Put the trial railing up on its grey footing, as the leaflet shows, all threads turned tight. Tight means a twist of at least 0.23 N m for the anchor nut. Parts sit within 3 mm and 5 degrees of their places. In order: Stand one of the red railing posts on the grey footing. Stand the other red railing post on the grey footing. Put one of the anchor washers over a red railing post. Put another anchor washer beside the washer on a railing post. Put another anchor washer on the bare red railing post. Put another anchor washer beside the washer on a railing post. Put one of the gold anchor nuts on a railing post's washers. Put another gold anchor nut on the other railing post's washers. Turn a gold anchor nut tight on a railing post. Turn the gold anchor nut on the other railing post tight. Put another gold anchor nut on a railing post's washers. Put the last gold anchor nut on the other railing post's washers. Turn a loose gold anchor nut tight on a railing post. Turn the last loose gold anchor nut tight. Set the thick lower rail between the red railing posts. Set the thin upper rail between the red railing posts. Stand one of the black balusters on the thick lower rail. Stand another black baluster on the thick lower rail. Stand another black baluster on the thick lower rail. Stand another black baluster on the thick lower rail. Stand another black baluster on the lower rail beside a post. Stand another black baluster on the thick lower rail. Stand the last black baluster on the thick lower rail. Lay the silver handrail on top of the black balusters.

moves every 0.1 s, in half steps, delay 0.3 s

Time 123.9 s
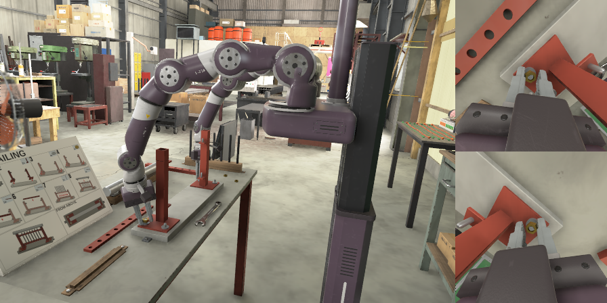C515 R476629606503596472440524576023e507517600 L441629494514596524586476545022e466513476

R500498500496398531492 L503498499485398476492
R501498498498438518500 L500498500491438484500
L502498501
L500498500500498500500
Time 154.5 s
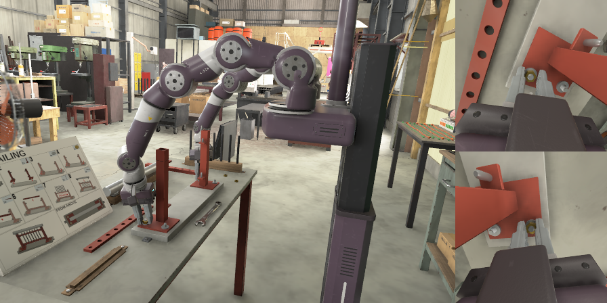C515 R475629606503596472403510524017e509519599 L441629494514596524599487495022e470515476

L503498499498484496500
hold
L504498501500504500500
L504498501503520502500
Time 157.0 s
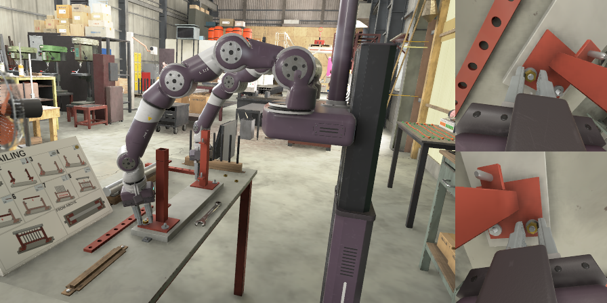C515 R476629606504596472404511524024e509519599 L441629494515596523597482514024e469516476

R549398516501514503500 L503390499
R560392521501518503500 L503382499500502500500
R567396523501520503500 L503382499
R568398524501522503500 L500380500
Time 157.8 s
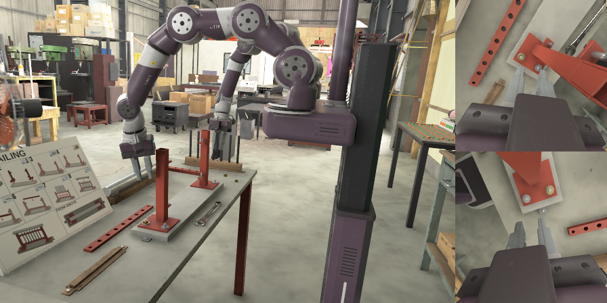C515 R495592613491596474411504545024e522480603 L441589494513596523598483513024e474481475

R570402525498522503500 L578446480
R569402522496520502500 L587472478
R569400522496520502500 L581490480
R562410522496518502500 L562498483
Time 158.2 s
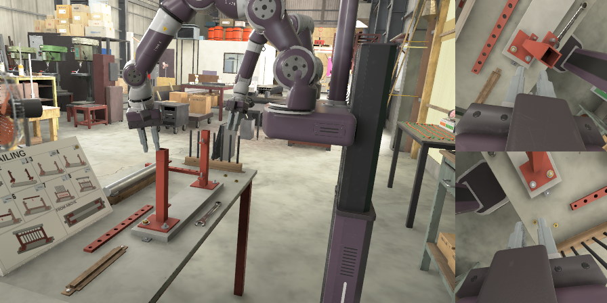C515 R510570618483595476420501560024e539460602 L448568492513596523598484513024e483461474

R551426517496516502500 L541500489
R537446513497512501500 L522500493
R526464508497508501500
R512480503
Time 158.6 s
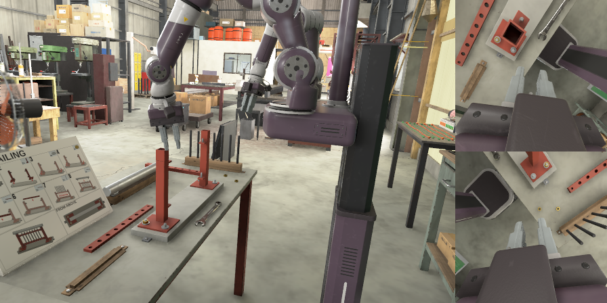C515 R524550623476594477430499571024e554446595 L463566489513596524598483513024e493453471

R504492501
hold
hold
B500499499
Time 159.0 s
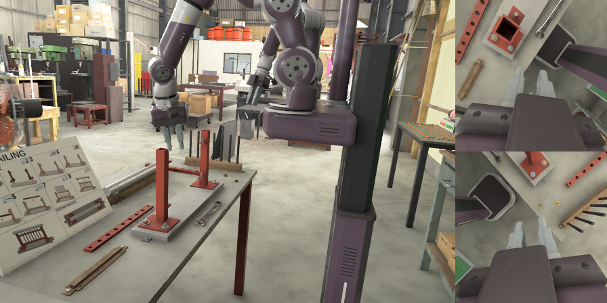C515 R528544625474594477434500575024e559442592 L465566488514596523598483513024e494452471

B496493493
B490481483
B484469471
B479459461
B475452455
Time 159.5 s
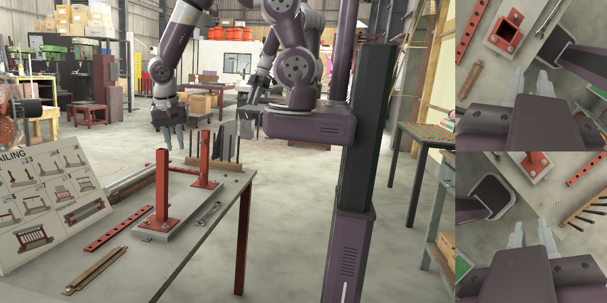C515 R530544625474594477434500575024e561442593 L465566489515596523598482512024e494452473

B473449452
B473451453
B476457458
B481465466
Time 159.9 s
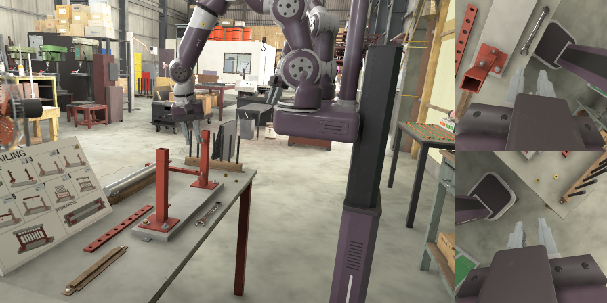C515 R558544644472594480443500582024e584442607 L478566516517596521598482501024e505452495

B488475477
B495489490
hold
hold
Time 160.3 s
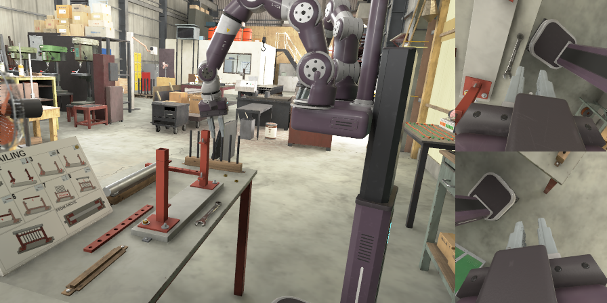C515 R592544660469594484454500589024e612442620 L497565543519596519598483488024e519452519

hold
hold
hold
hold
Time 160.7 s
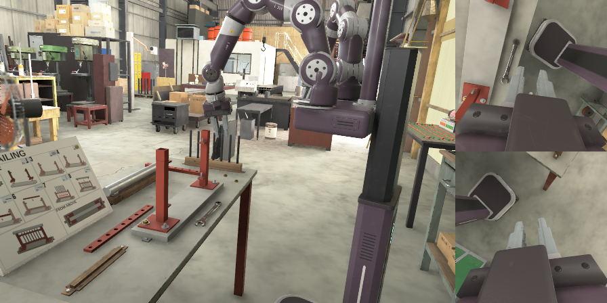C515 R595544661469594485456500590024e616441621 L498566546520596519597482486024e521452522

hold
hold
hold
L507516522502500501516
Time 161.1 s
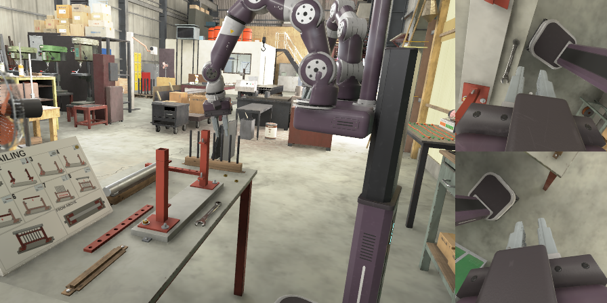C515 R596544661469594485456500590024e616442621 L499566547520596519598483487024e522452522

L514534550502500504500
L519550575501498506500
L523562592503498507500
L523568599506498506500
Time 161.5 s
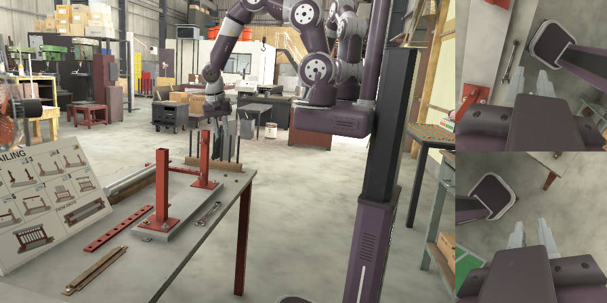C515 R596544661469594485456500590024e616442621 L499567548520596519598483486036e521453524

L524568598506498506500
L524566598504498508500
L524566598504498508500
L524568600506498506500
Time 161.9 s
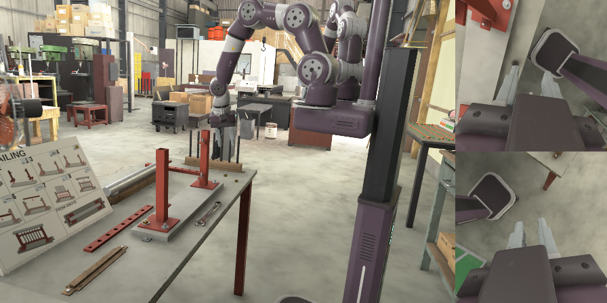C515 R596544661469594485456500590024e616442621 L503581568516597520598486487040e520464538

L524568600507498507500
L523568602507498507500
L523566599506498506500
L521568598507496507500
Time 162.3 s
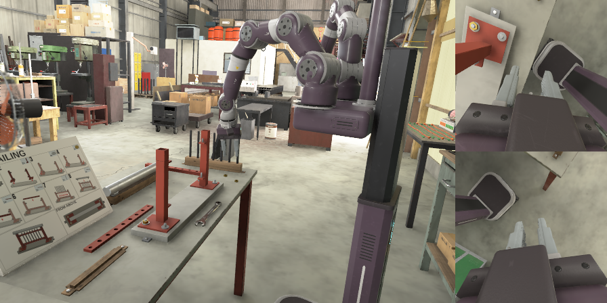C515 R596544661469594485456500590024e616442621 L508594587512597522599491488040e523479554

L522570597507498507500
L519568583506498506500
L515562563504498505500
L509550540
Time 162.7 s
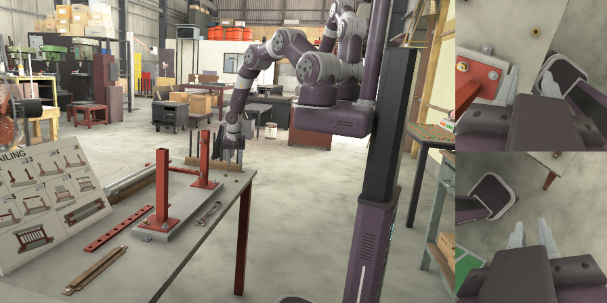C515 R596544661469594485456500590024e616442621 L513610610507597524599495489040e529497567

L504534519505500503500
L503516507
hold
hold
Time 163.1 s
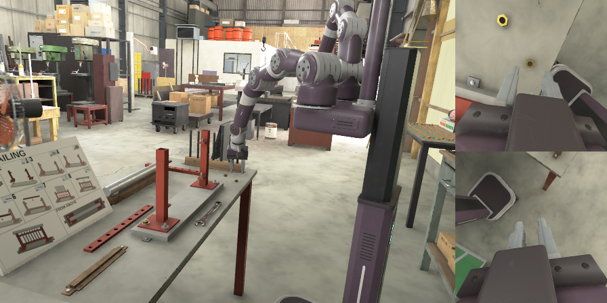C515 R596544662469594485456500590024e616442621 L517626627504597526599499490040e534515574

L498498499
L498502499
L498514503500498500500
L498528506
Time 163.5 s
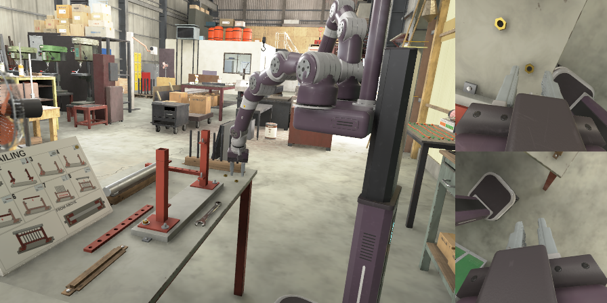C515 R596544661469594485456500590024e616442621 L517628628503596527599500490040e535518574

L501530503
L500524500
L501516498
L499510497
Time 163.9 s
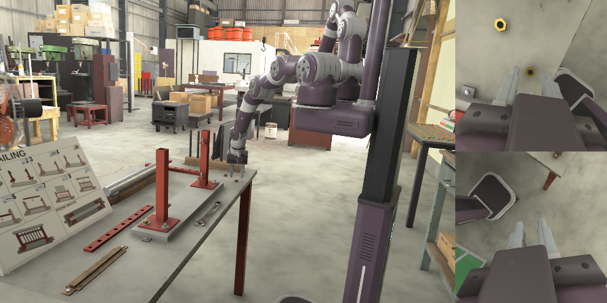C515 R596544661469594485456500590024e616442621 L517632629503596527600500490040e535523573

L499504497503500499500
hold
hold
L501496498500500500460
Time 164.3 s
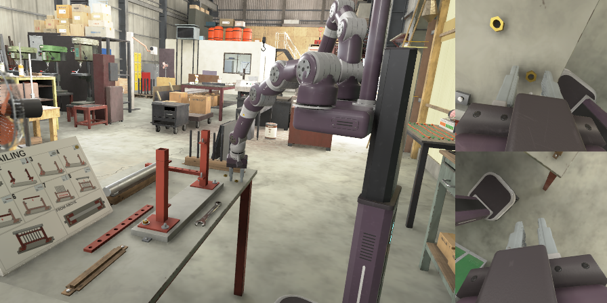C515 R596544661469594485456500590024e616442621 L517636629503596527600500490040e535529572

hold
L501498498
hold
hold
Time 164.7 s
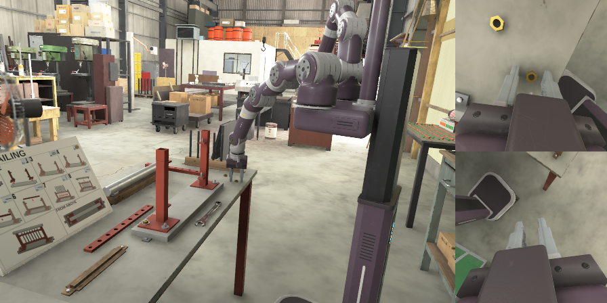C515 R596544661469594485456500590024e616442621 L517636629503596528600500490025e535529572

hold
R478512493501508498516 L496472485500498500500
R455528489499516497500 L491442467500496500500
R431540485499524494500 L482424440500494500500
R414550481500532493500 L475418416498492499500
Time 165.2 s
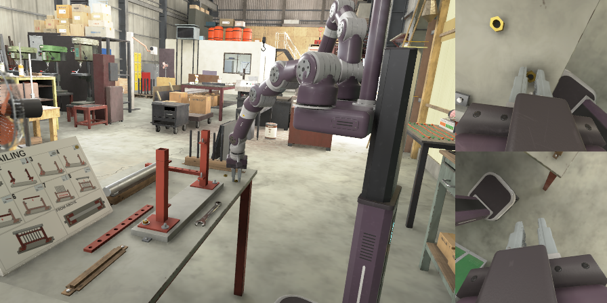C515 R596544661469594485456500590024e616442621 L517636630503596528600500490016e535529572

R408554479502534494500 L472418402497492498500
R405556480502534497500 L471420396497492498500
R406556483502536497500 L469424395497492501500
R408556482501536498500 L471426396497490501500
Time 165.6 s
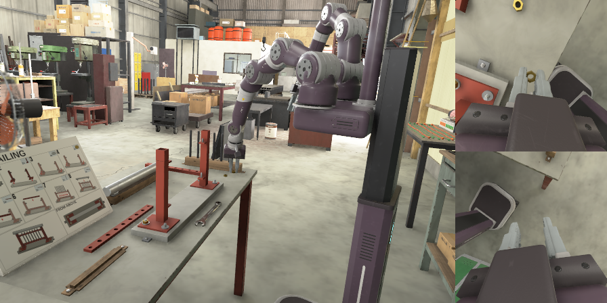C515 R579555659472595490475503597040e609445623 L512619616501596529600500496016e531508569

R407556481503536499500 L471426396497490498500
R405556480503536499500 L471426396497490498500
R405554480503534499500e460524499 L470428398498490499500e486424435
R407554481502534501500 L469430395498490499500
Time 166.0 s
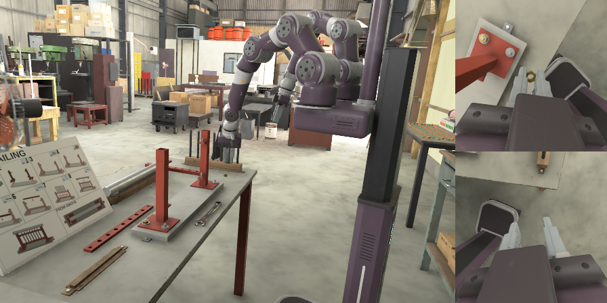C515 R558568656474596498502503600040e594452626 L504602593499596529600501503016e527488554

R406556483502536501500 L468440390498490499500
R407554484503534502500 L468454390498490499500
R426542484503526502500 L472474409497492498500
R443530488502520504500 L480492429496494499500
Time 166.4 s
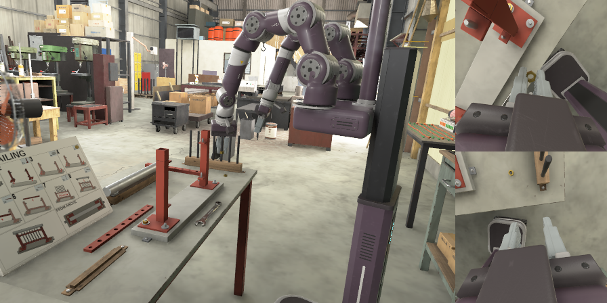C515 R538581652476597505528502596040e577463627 L497586571497596529599500511016e525471538

R451526494501518503500 L485498440497494501500
R454526493501516503500 L484496441499494502500
R455532492501516503500 L483502438500494500500
R453540491502516501500 L481508435500494500500
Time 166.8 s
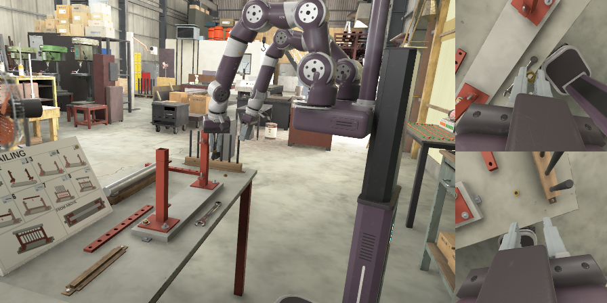C515 R523590649478597511546500589040e561472626 L491582552496596528599500517016e524465525

R453544491503516499500 L481512435498494499500
R455550489504516501500 L477514430497494501500
R458574491506518502500 L472522409499492502500
R464594493503516502500 L465528390500488500500
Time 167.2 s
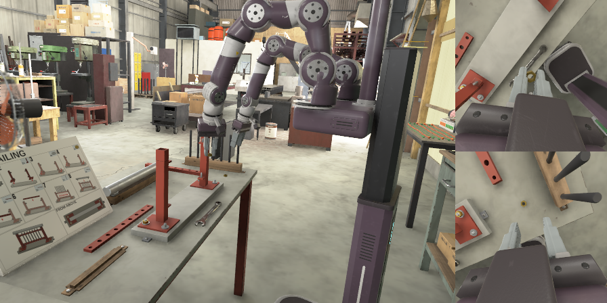C515 R513599648478597513556502583040e553480625 L487583539495596528598499521016e522466516

R476594496501510503500 L464530382500488500500
R489580498501504503500 L461532382499488502500
R496558499 L457540387497488501500
R500536500 L454552400497490501500e457558438
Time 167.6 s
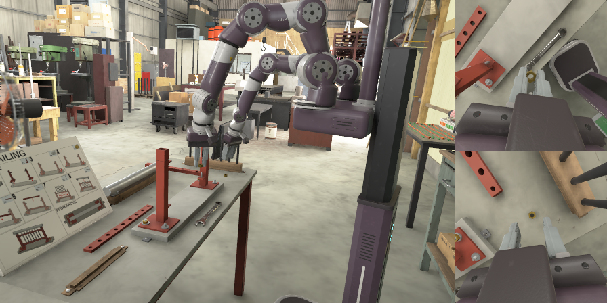C515 R505614647480596518564499576040e547498621 L481587521493596528596499527016e517471505

R502516501e504518498 L446570423497492501500e455580453
R502504501e503508499 L441586448498494503500e460600471
L446588473
L458580491498498503500
